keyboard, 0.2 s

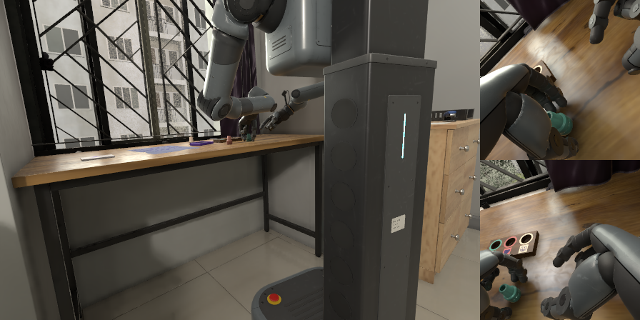R 134 30 1211, -65 62 -45, -42 20 88, 28, tips 17 16 124, 26 77 125, 6 44 74, -13 40 66. L 44 77 1153, -2 100 1, 51 2 -86, 44, tips 17 -17 124, 26 -77 125, 6 -77 125, -13 -40 67. Base. Camera 854, -1 16 99, 100 5 0

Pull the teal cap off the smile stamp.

L> r3 s1 x7 thumb 0 -4 0 index -1 5 0 middle 0 4 0
